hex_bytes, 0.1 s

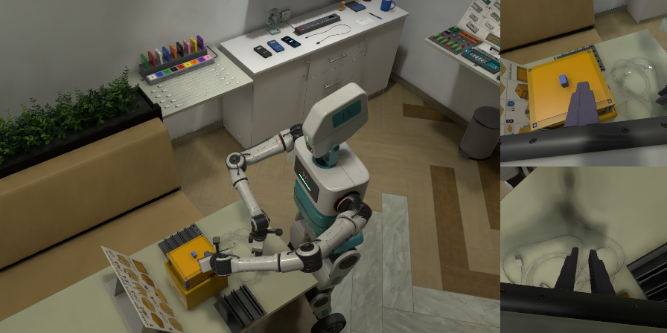R 68 1837 1185, 0 100 0, -16 0 -99, 20. L -146 1640 1066, -31 70 64, 90 1 43, 0. Base. Camera 1906, 1 72 69, 100 -2 0

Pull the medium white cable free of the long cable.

800800800800800800D757C582183D7D87E6817FFC800800800
